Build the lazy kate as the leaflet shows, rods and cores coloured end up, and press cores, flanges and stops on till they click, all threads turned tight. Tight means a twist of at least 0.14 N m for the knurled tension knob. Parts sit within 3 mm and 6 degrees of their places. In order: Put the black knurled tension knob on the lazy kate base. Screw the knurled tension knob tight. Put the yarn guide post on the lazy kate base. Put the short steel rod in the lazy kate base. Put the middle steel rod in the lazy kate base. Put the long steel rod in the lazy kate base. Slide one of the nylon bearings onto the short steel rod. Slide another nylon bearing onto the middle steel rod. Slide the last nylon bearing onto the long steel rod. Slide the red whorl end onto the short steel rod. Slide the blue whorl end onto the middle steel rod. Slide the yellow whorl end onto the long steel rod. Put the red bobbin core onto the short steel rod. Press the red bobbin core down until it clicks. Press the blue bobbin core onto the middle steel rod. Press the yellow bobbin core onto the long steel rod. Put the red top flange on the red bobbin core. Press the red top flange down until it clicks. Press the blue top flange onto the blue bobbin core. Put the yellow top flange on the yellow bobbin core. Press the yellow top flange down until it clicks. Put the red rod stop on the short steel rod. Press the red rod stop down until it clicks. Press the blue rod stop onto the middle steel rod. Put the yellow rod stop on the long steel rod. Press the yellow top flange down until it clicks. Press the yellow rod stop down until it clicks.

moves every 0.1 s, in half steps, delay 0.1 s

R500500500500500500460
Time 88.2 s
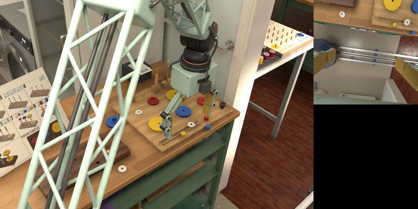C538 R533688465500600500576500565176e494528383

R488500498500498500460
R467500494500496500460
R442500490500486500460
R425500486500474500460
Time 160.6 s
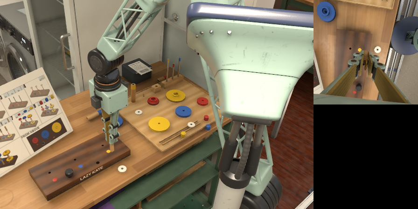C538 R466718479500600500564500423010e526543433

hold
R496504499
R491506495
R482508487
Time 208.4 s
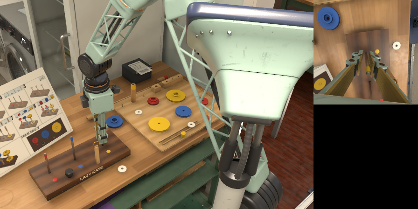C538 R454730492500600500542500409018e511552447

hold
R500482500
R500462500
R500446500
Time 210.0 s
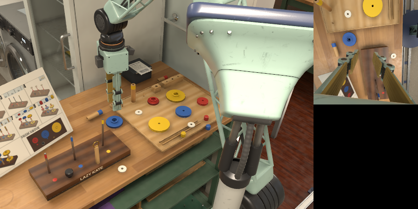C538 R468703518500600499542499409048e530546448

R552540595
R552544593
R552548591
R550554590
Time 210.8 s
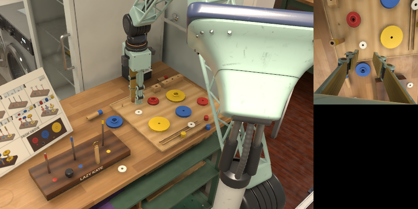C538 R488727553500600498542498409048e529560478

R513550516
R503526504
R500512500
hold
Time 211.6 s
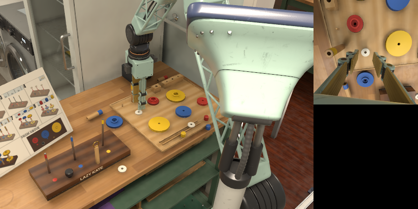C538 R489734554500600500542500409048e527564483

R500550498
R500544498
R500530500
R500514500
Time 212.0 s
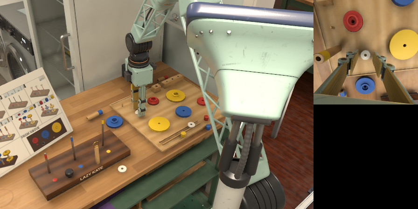C538 R488743554501600500542500409048e525568487

hold
hold
R500500500500500500460
R500500500500500500460
R500500500500500500460
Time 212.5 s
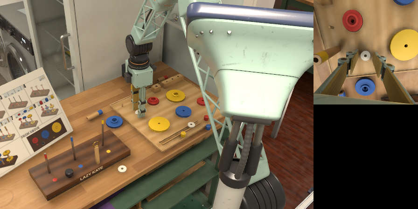C538 R488743554500600500542500409048e524568487

R500500500500500500460
R500500500500500500467
hold
hold
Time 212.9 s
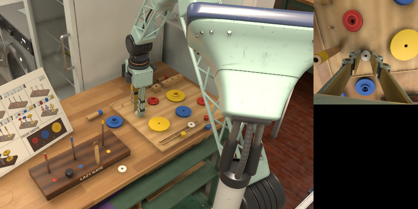C538 R488743554500600500542500409032e524568487

hold
R500478498
R495454495
R479426483
R461420467
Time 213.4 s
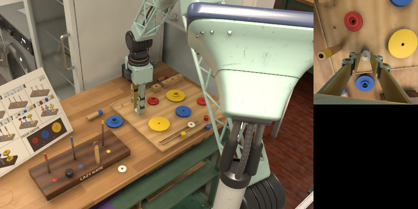C538 R487735552500600501542501409032e526564482

R442424450
R428436440
R419452433
R417460429
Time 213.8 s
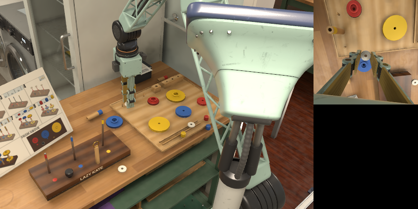C538 R473721541501600501542501409032e523557469

R415468428
R416470425
R418472423
R420470421
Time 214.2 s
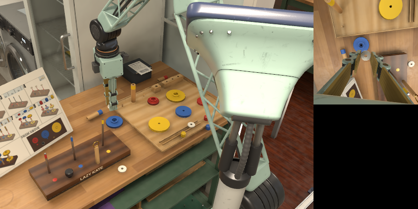C538 R456715526502600502542501409032e517554458

R423470416
R426470412
R432470409
R436470406
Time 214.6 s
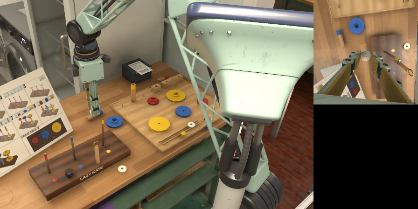C538 R441708508501600502542501409032e513552447

R439472404
R443472401
R449472398
R451472398
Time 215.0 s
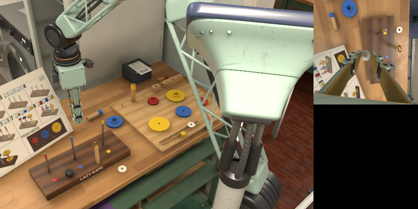C538 R430702488501600502542501409032e511549436

R451478398
R449490398
R453512404
R459534417
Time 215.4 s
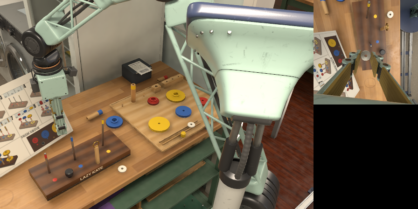C538 R420700468501600502542501409032e508548427

R474546447
R488544475
R497526494
R500510500
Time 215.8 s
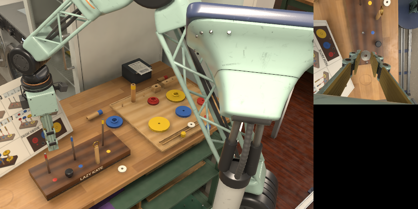C538 R416707460501600501542500409032e503550426

hold
hold
R497504496
R493504495
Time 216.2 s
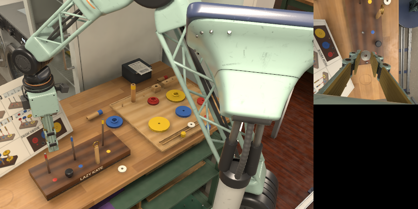C538 R416708460500600500542500409032e503550426

R486504488
R479504483
R477506481
R477506483
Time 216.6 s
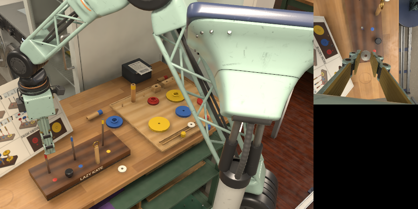C538 R413709457501600500542500409032e500552425

R484504486
R491502491
R495506497
R498512500
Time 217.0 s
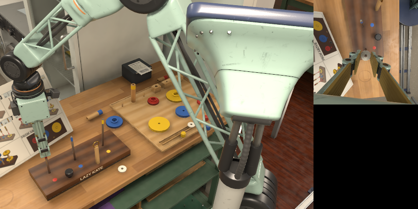C538 R410709455501600500542500409032e498553424

R500516500
R502518500
R502530500
R500548500
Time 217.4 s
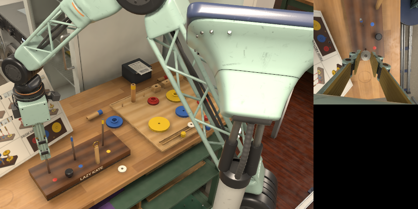C538 R410714455500600500542500409032e496554425

R500572500
R500588500
R500588500
R500572498
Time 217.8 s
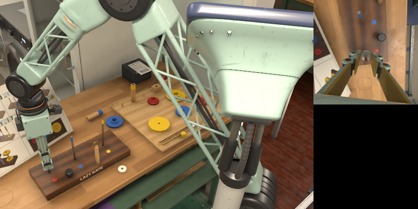C538 R410730455501600500542499409032e486560428

R500544498
R500524500
R500508500
hold
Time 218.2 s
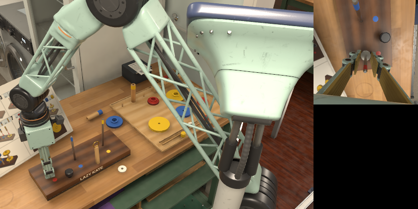C538 R410736455500600500542500409032e483563429

hold
R500502500500500500512
hold
hold
hold
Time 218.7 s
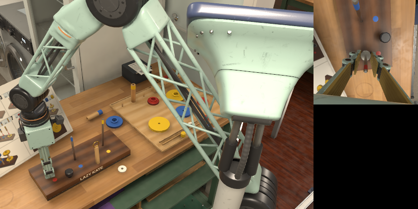C538 R410736455500600500542500409041e483563429

hold
hold
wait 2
R502484500
R502466500
